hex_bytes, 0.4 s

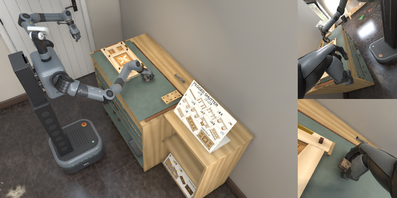R -18 1431 1449, 0 100 0, 95 0 31, 42, tips 17 18 124, 26 76 125, 6 76 124, -13 40 66. L -655 1290 1797, 0 100 0, -66 0 75, 20, tips 17 -21 107, 26 -72 109, 6 -44 75, -13 -40 67. Base. Camera 2294, 0 76 65, 100 0 0

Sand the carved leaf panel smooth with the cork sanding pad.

800800800800800800AEA7F484B8007FE7B47FA8007B97FA800800800800800800800800800CA7800800800800800800800800800800800800800800800
